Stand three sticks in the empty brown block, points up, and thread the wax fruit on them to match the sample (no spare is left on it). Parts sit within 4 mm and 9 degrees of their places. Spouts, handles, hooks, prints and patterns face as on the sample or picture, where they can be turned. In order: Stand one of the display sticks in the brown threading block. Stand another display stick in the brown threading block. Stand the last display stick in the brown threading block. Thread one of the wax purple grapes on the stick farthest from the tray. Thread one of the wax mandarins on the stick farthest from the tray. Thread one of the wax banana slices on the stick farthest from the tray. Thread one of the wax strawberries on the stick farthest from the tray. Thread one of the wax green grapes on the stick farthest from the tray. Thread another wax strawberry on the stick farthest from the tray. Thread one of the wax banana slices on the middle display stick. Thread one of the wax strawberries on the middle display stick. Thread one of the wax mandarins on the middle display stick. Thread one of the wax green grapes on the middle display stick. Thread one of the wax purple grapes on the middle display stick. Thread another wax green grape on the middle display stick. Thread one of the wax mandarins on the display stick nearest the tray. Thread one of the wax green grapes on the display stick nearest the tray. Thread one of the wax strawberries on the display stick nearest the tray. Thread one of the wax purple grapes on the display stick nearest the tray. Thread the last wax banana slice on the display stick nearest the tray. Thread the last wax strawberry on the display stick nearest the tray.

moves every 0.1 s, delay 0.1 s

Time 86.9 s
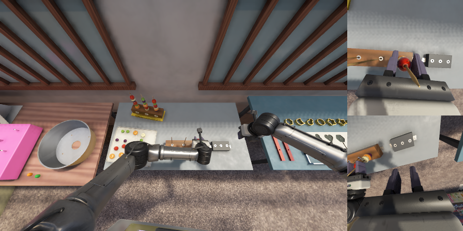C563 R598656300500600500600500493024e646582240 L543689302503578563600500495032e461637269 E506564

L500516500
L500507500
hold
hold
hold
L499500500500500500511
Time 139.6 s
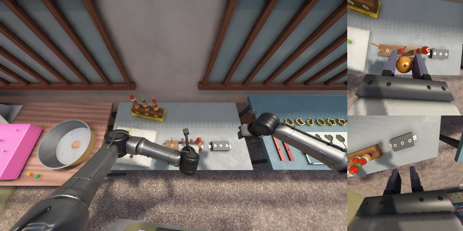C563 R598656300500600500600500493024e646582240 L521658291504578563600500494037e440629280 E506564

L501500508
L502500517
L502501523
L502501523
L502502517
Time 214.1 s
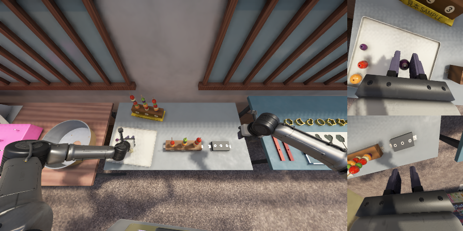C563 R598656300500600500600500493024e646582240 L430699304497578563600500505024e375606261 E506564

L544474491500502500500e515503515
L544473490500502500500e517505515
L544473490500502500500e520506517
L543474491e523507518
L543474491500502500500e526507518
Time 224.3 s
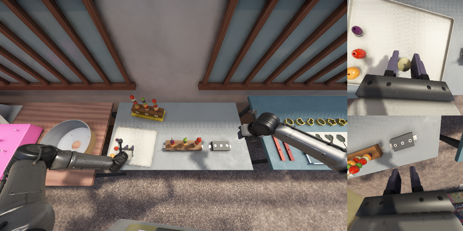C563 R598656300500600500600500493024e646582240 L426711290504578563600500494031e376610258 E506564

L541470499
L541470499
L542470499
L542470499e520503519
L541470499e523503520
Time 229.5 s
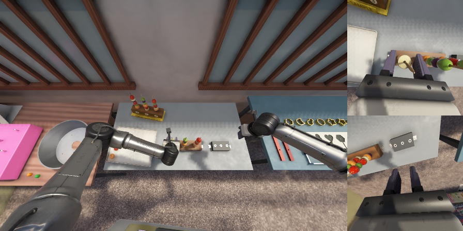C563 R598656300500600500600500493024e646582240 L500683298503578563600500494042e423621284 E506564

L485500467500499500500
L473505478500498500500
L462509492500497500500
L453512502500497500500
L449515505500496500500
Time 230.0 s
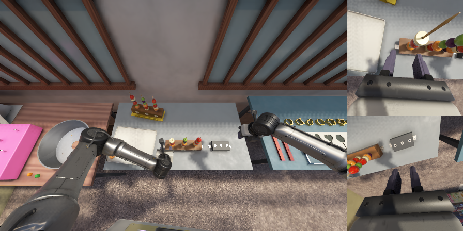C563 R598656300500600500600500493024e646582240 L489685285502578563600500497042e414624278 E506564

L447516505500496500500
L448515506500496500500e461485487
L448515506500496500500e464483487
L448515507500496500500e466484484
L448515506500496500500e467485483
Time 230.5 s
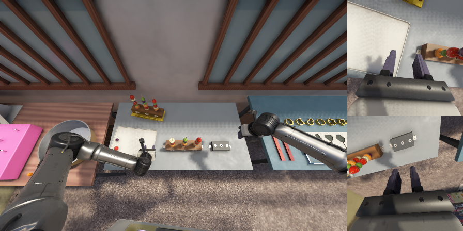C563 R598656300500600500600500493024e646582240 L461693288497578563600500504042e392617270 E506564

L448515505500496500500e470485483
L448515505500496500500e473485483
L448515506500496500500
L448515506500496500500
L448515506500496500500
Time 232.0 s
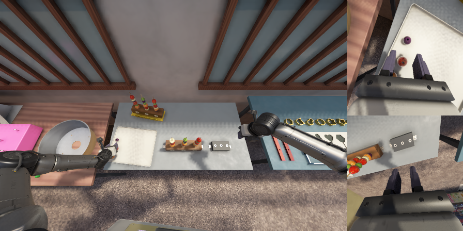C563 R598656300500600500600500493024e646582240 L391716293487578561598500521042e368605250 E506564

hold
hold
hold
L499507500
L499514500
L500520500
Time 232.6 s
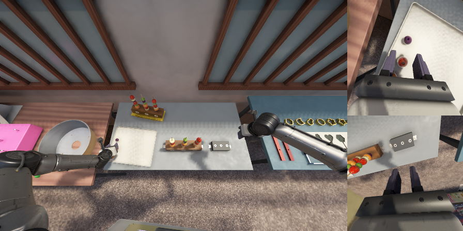C563 R598656300500600500600500493024e646582240 L391718293486578561598500522042e369606251 E506564

L500522500
L500518499
L500512499
hold
L500502501
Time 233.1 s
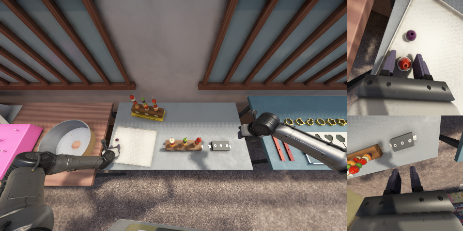C563 R598656300500600500600500493024e646582240 L391727293487578561598500521042e375614251 E506564

L500500500500499500487
L500500500
L500500500500500500500
hold
hold
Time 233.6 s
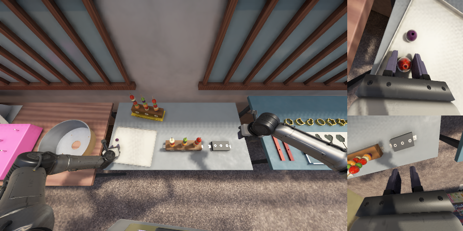C563 R598656300500600500600500493024e646582240 L391728293486578561598500522033e375614251 E506564

hold
L500500500500500500495
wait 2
L500491500
L501481500
L503470500
L510463500500501500500e484473500
L524464499500502500500e489477503
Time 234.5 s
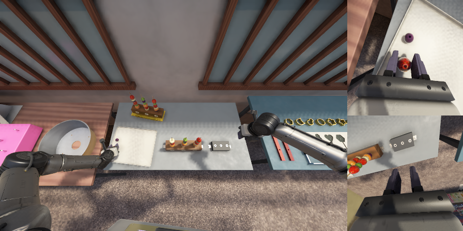C563 R598656300500600500600500493024e646582240 L392720293486578561598500522032e371609250 E506564

L537469499500503500500e496487505
L545474498500504500500e502494508
L546476497500504500500e505498510
L547476498500503500500e507500512
L546476497500503500500e509502513
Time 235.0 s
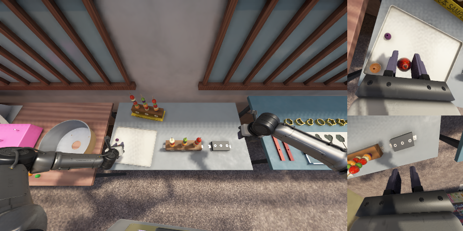C563 R598656300500600500600500493024e646582240 L411704293489578562599500517032e369602254 E506564

L546476498500503500500e511503514
L546476498500504499500e514505516
L546476498501504499500e517506518
L546476498501503500500
L547476498500503500500
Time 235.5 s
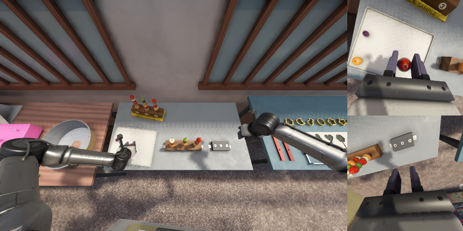C563 R598656300500600500600500493024e646582240 L436690292494578563599500510032e375603262 E506564

L547476498500504500500
L545476497500504500500
L545476497500503500500
L546475498500503500500e534507524
L547475498500503500500e537506524
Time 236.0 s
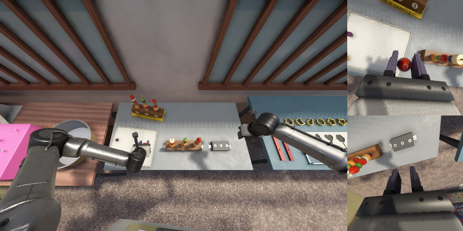C563 R598656300500600500600500493024e646582240 L461677291497578563600500504032e388608273 E506564

L546476498500504500500e539506521
L546476497500504500500e540505519
L545476497500503500500e542504518
L544477497500503500500
L537481498500503500500
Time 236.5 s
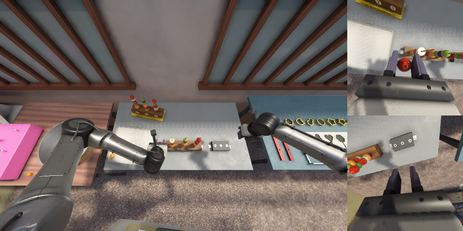C563 R598656300500600500600500493024e646582240 L486663290501578563600500498032e409611285 E506564

L528486499
L517494499500501499500
L509500499500501499500
L503503500
L501503500
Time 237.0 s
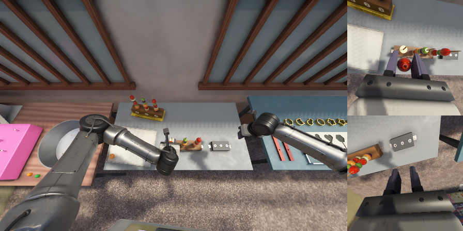C563 R598656300500600500600500493024e646582240 L500658290504578563600500494032e422612290 E506564

hold
hold
hold
L500500509
L501500517
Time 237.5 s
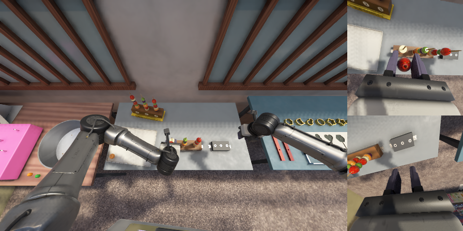C563 R598656300500600500600500493024e646582240 L500658290504578563600500494032e422613289 E506564

L502500523
L502501524
L502502518
L501504509
L500506503
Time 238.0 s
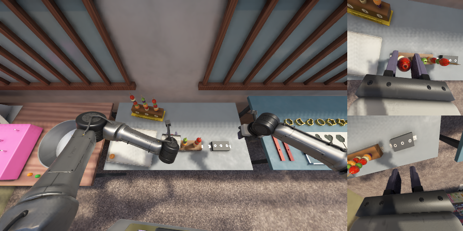C563 R598656300500600500600500493024e646582240 L500659301504578563600500494032e421609291 E506564

L500509500
L500516500
L500524500
L500532499
L500536499
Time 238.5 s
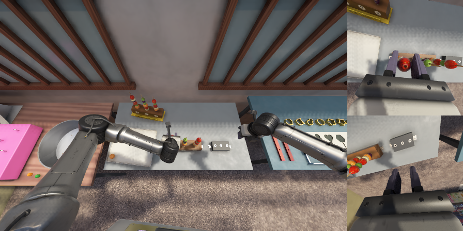C563 R598656300500600500600500493024e646582240 L500668301504578563600500494032e421612289 E506564

L500529499
L500519499
L500509500
hold
hold
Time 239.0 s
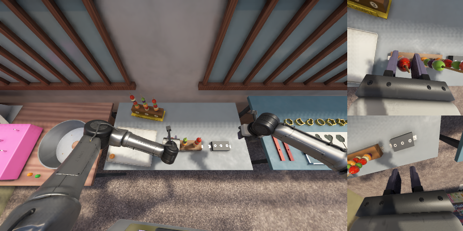C563 R598656300500600500600500493024e646582240 L501680301504578563600500494032e422618286 E506564

hold
hold
L499500500500500500511
hold
L500500500
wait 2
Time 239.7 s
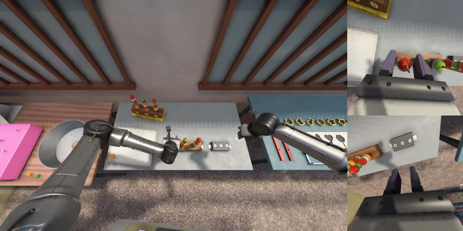C563 R598656300500600500600500493024e646582240 L500680301504578563600500494043e422618286 E506564

hold
L500499495500500500516
L499498486
L497498472
L496498459
L496498451e505514490
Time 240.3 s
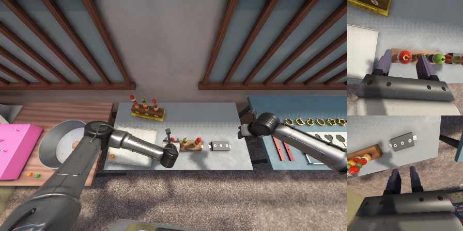C563 R598656300500600500600500493024e646582240 L500679295504578563600500494059e422620285 E506564

L496497451
L497497461
L498499473
L499499486
L499500495
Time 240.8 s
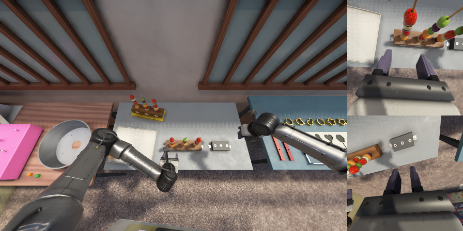C563 R598656300500600500600500493024e646582240 L499677273504578563600500494059e425627279 E506564

hold
hold
L500500500
hold
hold
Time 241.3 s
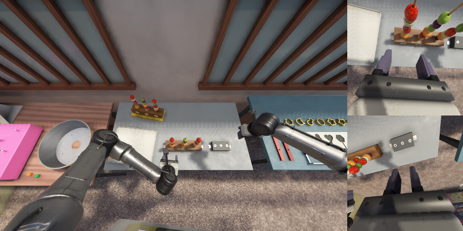C563 R598656300500600500600500493024e646582240 L499677271504578563600500494059e425628279 E506564

hold
hold
hold
hold
hold
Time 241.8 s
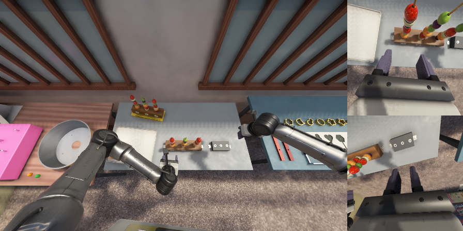C563 R598656300500600500600500493024e646582240 L499677271504578563600500494059e425628279 E506564

done
